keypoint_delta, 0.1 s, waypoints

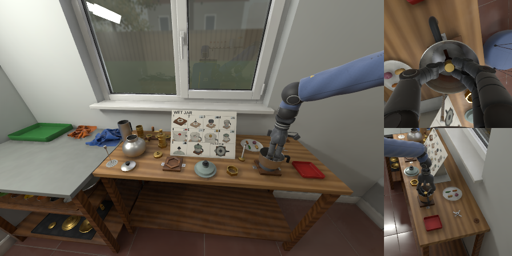R 435 485 543, 0 100 -1, -45 -1 -89, 15, tips 0 -19 176, 15 18 177, -15 19 178. Base. Camera 577, 0 49 87, 100 0 0

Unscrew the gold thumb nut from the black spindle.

R498500499476501490521501512t500513495i500491496m500490497 B500500500
